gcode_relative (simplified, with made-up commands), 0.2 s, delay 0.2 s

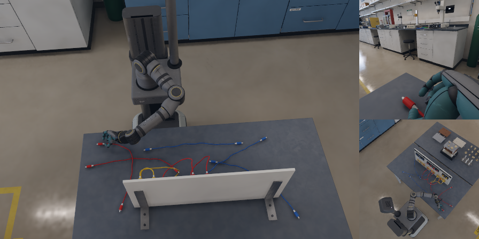R 426 -249 29, 26 -68 -68, -94 -35 0, 14, tips 14 20 91, 14 58 92, 5 36 63. Base. Camera 1306 157 1574, -54 0 -84, 6 100 -3

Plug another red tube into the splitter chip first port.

G91 G1 X-0.6 Y-6.1 Z-2.8 A-0.1 B0.1 C-6.0 S14.6
